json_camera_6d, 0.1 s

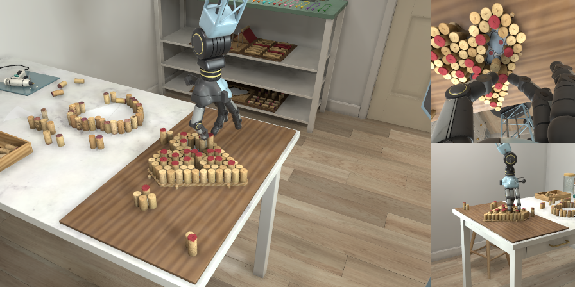R -18 -38 1184, -2 84 55, 72 -37 59, 17, tips 0 -21 176, 30 97 176, 0 19 178, -30 95 176. Camera 722, 2 -84 -54
{"arm": {"position": [-0.018, -0.038, 1.184], "rotation": [-0.699, -0.405, 0.590, 0.715, -0.370, 0.593], "gripper": 0.017, "thumb": [0.000, -0.021, 0.176], "index": [0.030, 0.097, 0.176], "middle": [0.000, 0.019, 0.178], "ring": [-0.030, 0.095, 0.176]}}

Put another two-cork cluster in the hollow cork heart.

{"arm": {"position": [-0.017, -0.027, 1.191], "rotation": [-0.700, -0.405, 0.588, 0.714, -0.370, 0.595], "gripper": 0.002, "thumb": [0.000, -0.016, 0.174], "index": [0.030, 0.096, 0.176], "middle": [0.000, 0.011, 0.174], "ring": [-0.030, 0.094, 0.176]}}
